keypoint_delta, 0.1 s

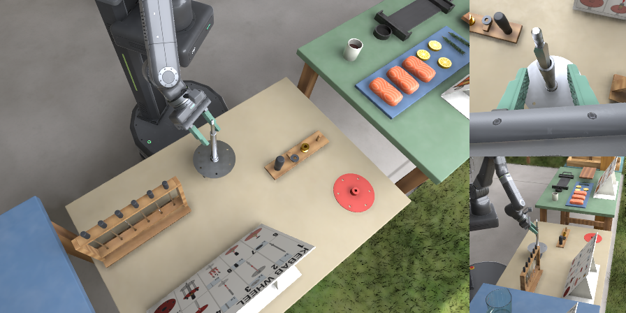R -44 782 461, 55 75 -36, -55 1 -84, 46. Base. Camera 1000, 3 89 45, 100 -3 0

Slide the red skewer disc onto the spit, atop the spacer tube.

R482467522498499494494499497 B500500500
